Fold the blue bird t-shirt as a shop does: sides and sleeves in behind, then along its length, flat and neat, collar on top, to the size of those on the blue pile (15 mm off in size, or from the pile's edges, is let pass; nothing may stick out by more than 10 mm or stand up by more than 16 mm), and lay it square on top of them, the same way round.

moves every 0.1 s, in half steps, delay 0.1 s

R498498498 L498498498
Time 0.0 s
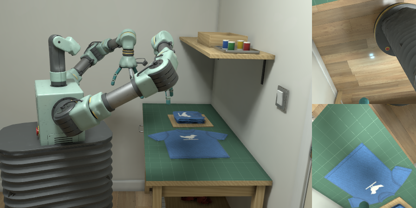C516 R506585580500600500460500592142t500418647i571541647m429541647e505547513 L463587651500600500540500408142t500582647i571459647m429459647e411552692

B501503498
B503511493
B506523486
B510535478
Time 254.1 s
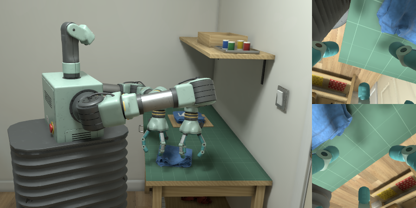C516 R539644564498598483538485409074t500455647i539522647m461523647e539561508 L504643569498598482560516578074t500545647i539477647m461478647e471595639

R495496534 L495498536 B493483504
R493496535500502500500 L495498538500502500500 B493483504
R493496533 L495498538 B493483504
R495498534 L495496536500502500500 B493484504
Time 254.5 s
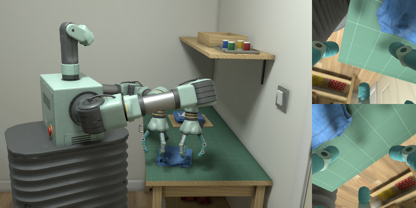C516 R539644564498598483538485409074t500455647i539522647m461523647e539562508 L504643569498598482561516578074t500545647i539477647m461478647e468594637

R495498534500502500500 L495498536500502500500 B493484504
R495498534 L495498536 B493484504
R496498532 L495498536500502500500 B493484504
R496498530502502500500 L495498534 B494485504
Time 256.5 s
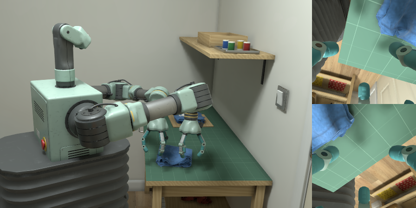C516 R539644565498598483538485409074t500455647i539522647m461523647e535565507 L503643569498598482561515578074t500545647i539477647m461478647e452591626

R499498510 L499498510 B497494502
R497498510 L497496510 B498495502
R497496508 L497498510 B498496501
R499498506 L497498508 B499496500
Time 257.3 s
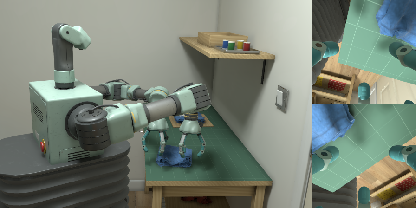C516 R539644565498598483539485409074t500455647i539522647m461523647e534566507 L504643570498598482560515578074t500545647i539477647m461478647e450590624

hold
hold
hold
hold
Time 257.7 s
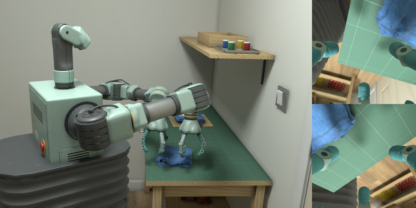C516 R539644566498598483539485409074t500455647i539522647m461523647e534566508 L503644570498598482560515578074t500545647i539477647m461478647e450590624

R499496504504496501500t500508500i493496500m506496500 L502496502502502498500t500492500i493504500m507504500
R499494510506492501500t500512500i489494500m510494500 L503494508506506497500t500488500i489506500m510506500
R501494520512486502500t500512500i489494500m510494500 L507494519511512495500t500487500i489506500m510506500
R500492528516480504500t500503499i496498499m504498499 L511494526515516494500t500496499i496502499m504502499
R503492539522476505500t500511496i486492495m514492495 L516492532519520493500t500488496i485508495m515508495
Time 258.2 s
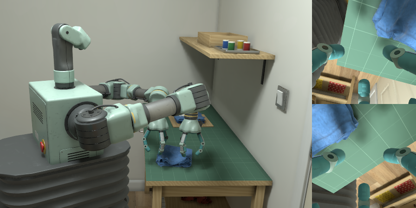C516 R539643568498599487544489411053t500467647i530517647m470518647e534566508 L504643572499599486564511576052t500533647i530483647m470483647e450588624

R502492545524470505500t500502499i497499499m502499499 L517492535523522491500t500497499i497502499m502501499
R502494547527468506500t500511497i488493496m512493496 L517492539526524489500t500490497i488507496m511506497
R502494547527466506500t500498502i503502502m498501502 L515494538528526490500t500504502i503498502m496498502
R502494543529466506500t500503500i495497499m505497499 L513494536528528488500t500497500i494503499m505503499
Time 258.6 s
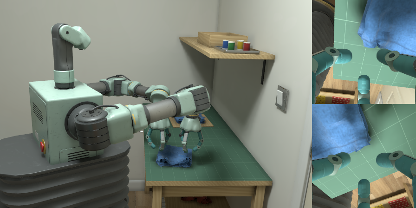C516 R539642577496600500559503419035t500474644i521512644m478513644e535569508 L508642579503600499574498568034t500526644i521488644m478487644e451582624

R502494541529466506500t500495502i506503503m495503503 L513494534528528488500t500505502i506497502m495497502
R501496536529466506500t500497501 L510494532526528487500i504498502m497498502
R501496535529466506500 L508496531526526489500
R500498530527466506500 L502498529526526489500
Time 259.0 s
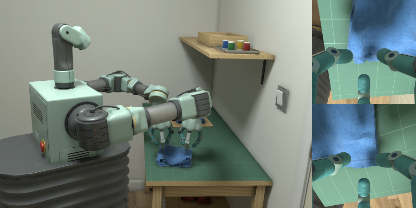C516 R540642585490598515574517435042t500470646i525514646m475514646e536573506 L510642586511598514583483553042t500529646i524486646m475485646e451577624

R498498526528470504500 L501498524526522489500i501499500
R499500524524480503500 L499500522523516491500
R497504522520490503500 L497504522519508495500
R497508520516496502500 L497508522517504496500
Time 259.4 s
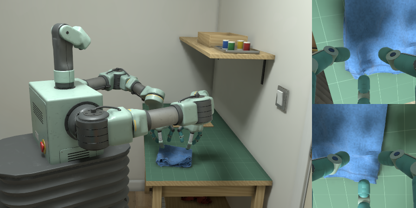C516 R540642590484595528582528451044t500470646i526515647m474515647e537577504 L511642591519595526587471539044t500530646i526485647m474485647e450575625

R495512520516498502500 L495510520515502496500
R496516518516498502500 L496516518515500496500
R496518516516500502500 L496518516515500496500
R497520510516500502500 L496520512517500496500
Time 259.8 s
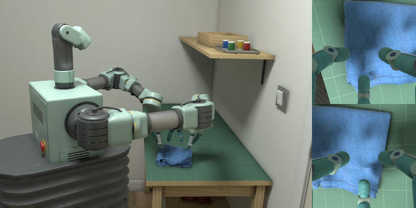C516 R539645594482591536583534455044t500470646i526515647m474515647e538582503 L510644595522591534587466536044t500530646i526485647m474485647e451575624

R497520506516500500500 L497520508514502498500
R498522502512500500500 L498522502512502498500
R498522500510500499500 L498524498508500499500e516504490
R498526498 L499526496506500499500e518506486
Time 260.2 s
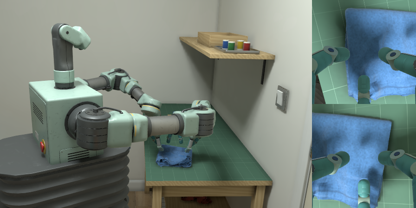C516 R539649596482588544582538458044t500470646i526515647m474515647e539586500 L510649597523588541587462532044t500530646i526485647m474485647e453576623

R499526496504500501500 L498526498e516502488
R499528496504500501500 L498526498504500501500e514514490
R499522496 L498520498e511512491
R499518496 L498518498504500501500
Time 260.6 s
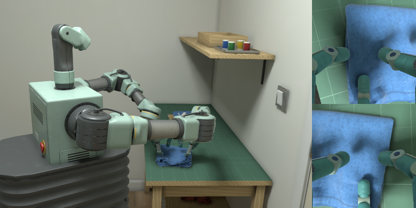C516 R539653596482587546582539459044t500470646i526515647m474515647e539590499 L510653597523587544587461531044t500530646i526485647m474485647e455577621

R497514495 L498514498
hold
R498500498
hold
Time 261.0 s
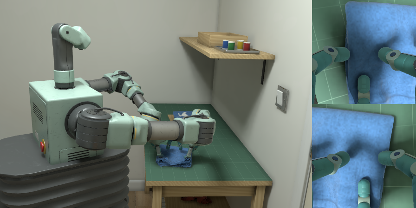C516 R539656596482587547582539459044t500470646i526515647m474515647e539592499 L510656597523586545587461531044t500530646i526485647m474485647e456578621

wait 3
R499496496 Lm499500500
R499496494 L501498496
hold
hold
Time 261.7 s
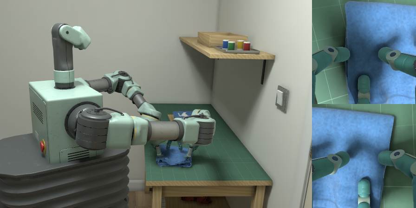C516 R539656595482587547582539459044t500470646i526515647m474515647e539592499 L510656596523586545587461531044t500530646i526485647m474485647e456578621

R498498498
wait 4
L498498500
R498498498
R498500500
hold
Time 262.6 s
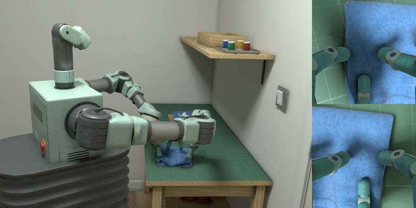C516 R539656595482587547582539459044t500470646i526515647m474515647e539592499 L510656596523586545587461531044t500530646i526485647m474485647e456578621

R496500499
L500500500
Lm499499500
R498500498 L498498498
L498498498
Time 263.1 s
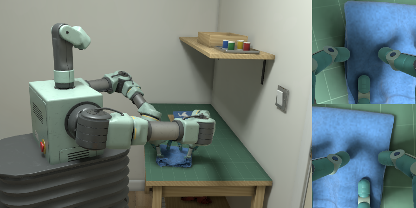C516 R539656595482587547582539459044t500470646i526515647m474515647e539592499 L510656597523586545587461531044t500530646i526485647m474485647e456578621

R498498498
hold
R498498500
Lm499500500
hold
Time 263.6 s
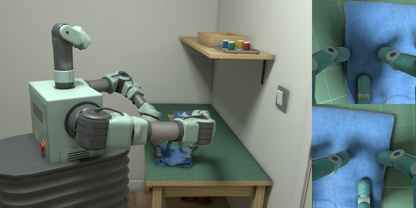C516 R539657596482587547582539459044t500470646i526515647m474515647e539592500 L510656597523586545587461531044t500530646i526485647m474485646e456578621

hold
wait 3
R497498494 L499498496
R497498490m499500500 L499500490
R498500486 L500500486
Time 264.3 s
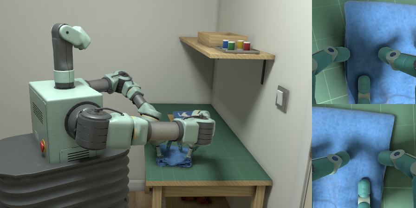C516 R539657595482587547582539459044t500470646i526515647m474515646e539592499 L510657596523586545587461531044t500530646i526485647m474485646e456578620

R498500486502500500500 L500502484
R496502485 L500502486m499499501
R496502485m499501500 L500502486
R498502486 L500502486
